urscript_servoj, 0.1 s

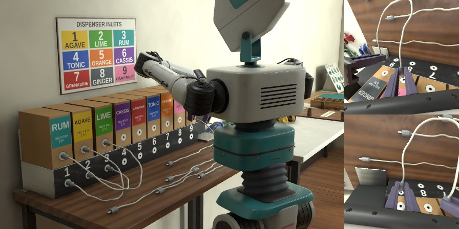R joints 99 48 -103 92 -92 60 -153, 598 -220 985, 37 20 -91, -33 94 7, 16. L joints 107 6 -108 92 -110 55 -55, 557 -104 1028, 55 -29 -78, -29 81 -51, 16. Torso joints 397. Base. Camera -1018 1056 1451, 81 -54 -21, -56 -83 -1
servoj([1.7227, 0.8398, -1.7892, 1.6034, -1.5971, 1.0443, -2.6744]) # right
rq_move(224) # right
servoj([1.8729, 0.1022, -1.8883, 1.6009, -1.9260, 0.9535, -0.9684]) # left
rq_move(224) # left
set_torso([0.397])
set_base([0.000, 0.000, 0.0000])

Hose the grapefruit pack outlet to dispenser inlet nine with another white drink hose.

servoj([1.6466, 0.7870, -1.8438, 1.5453, -1.6455, 0.9321, -2.6609]) # right
rq_move(255) # right
servoj([1.8379, 0.0840, -1.9040, 1.5423, -1.9423, 0.9209, -0.9913]) # left
rq_move(255) # left
set_base([0.000, 0.000, -0.0001])
